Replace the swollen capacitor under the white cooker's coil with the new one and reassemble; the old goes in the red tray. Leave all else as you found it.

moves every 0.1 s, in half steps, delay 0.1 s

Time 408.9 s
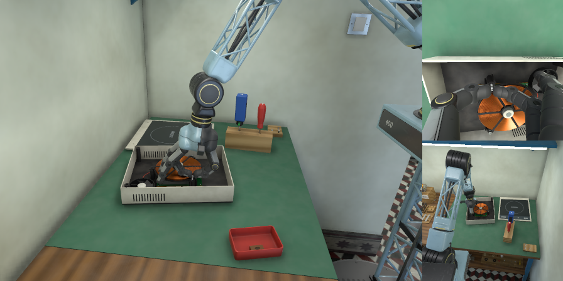C525 R489623443487599499401487496001t500486658i530594676m500510660r470595676e565460453

hold
R500502500
R500504500
R500504500
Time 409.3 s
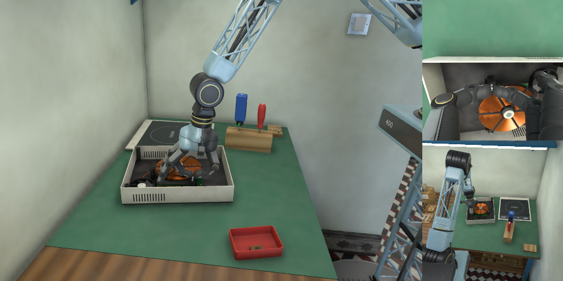C525 R489623443487599499401487496001t500486658i530594676m500510660r470595676e565460453

R500500500
hold
hold
hold
hold
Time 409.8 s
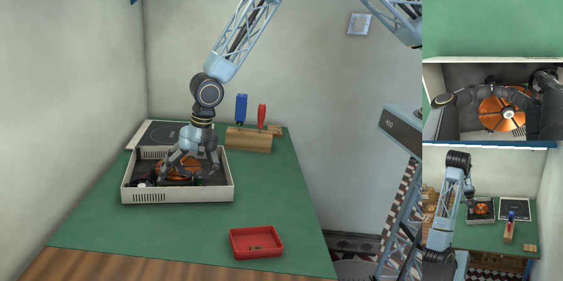C525 R489623443487599499401487496001t500486658i530594676m500510660r470595676e565460453

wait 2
R500498500
hold
R499498499
hold
R499500499
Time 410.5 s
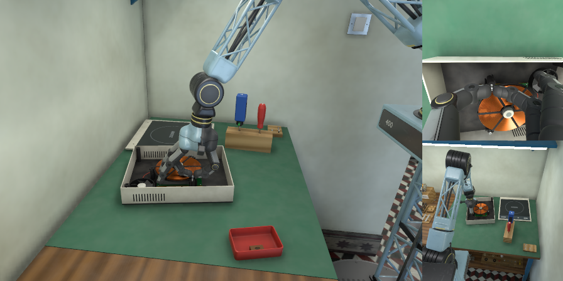C525 R489622443487599499401487496001t500486658i530594676m500510660r470595676e565459453

hold
hold
R499502499
R499504499
